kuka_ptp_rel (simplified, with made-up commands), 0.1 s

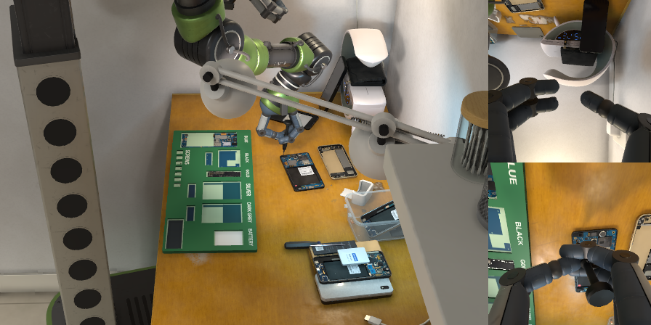R joints -31 11 60 20 -105 33, 378 -6 52, 2 -2 -100, 100 -5 2, 0, tips 0 4 125, 12 -2 128, -12 3 128. L joints -18 -31 128 -46 -57 -60, 439 165 302, 71 -29 -64, 35 94 -4, 24, tips 0 21 130, 12 -20 130, -12 -20 130. Torso joints 792. Base. Camera -116 -1398 1054, 23 78 -58, 96 -28 0

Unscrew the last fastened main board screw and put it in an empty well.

R: PTP_REL {A1 0.87, A2 -1.94, A3 2.49, A4 3.84, A5 5.85, A6 9.86}
L: GRIP(23.9)
